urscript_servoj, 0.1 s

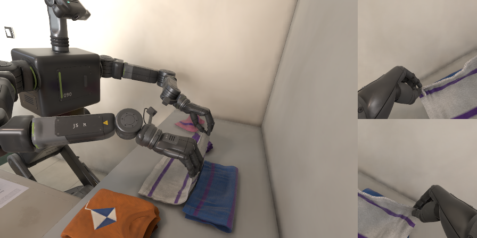R joints 85 34 -82 83 37 -37 62, 702 -97 959, 41 28 -87, 87 15 46, 0, tips 14 38 126, 17 52 126, 4 50 126, -13 47 122, -28 49 110. L joints 84 40 -84 100 20 -64 86, 652 147 950, 48 -10 -87, -87 -14 -46, 0, tips 14 -46 122, 21 -58 126, 4 -51 124, -13 -51 122, -27 -52 109. Torso joints 240. Base. Camera 842 -541 1304, -38 83 -40, 89 45 9
servoj([1.4915, 0.5998, -1.4293, 1.4451, 0.6526, -0.6524, 1.0789]) # right
rq_move(255) # right
set_thumb([0.014, 0.038, 0.126]) # right
set_index([0.017, 0.052, 0.126]) # right
set_middle([0.004, 0.050, 0.126]) # right
set_ring([-0.013, 0.047, 0.122]) # right
set_little([-0.028, 0.049, 0.110]) # right
servoj([1.4721, 0.6962, -1.4626, 1.7506, 0.3471, -1.1089, 1.4964]) # left
rq_move(255) # left
set_thumb([0.014, -0.046, 0.122]) # left
set_index([0.021, -0.058, 0.126]) # left
set_middle([0.004, -0.051, 0.124]) # left
set_ring([-0.013, -0.051, 0.122]) # left
set_little([-0.027, -0.052, 0.109]) # left
set_torso([0.240])
set_base([0.000, 0.000, 0.0000])

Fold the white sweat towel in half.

servoj([1.4787, 0.5677, -1.4301, 1.3808, 0.6476, -0.6146, 1.0642]) # right
set_thumb([0.018, 0.067, 0.113]) # right
set_index([0.020, 0.035, 0.119]) # right
set_middle([0.005, 0.042, 0.122]) # right
set_little([-0.028, 0.050, 0.110]) # right
servoj([1.4541, 0.6815, -1.4647, 1.7023, 0.3222, -1.0713, 1.4966]) # left
set_thumb([0.017, -0.061, 0.115]) # left
set_index([0.020, -0.045, 0.121]) # left
set_middle([0.004, -0.050, 0.122]) # left
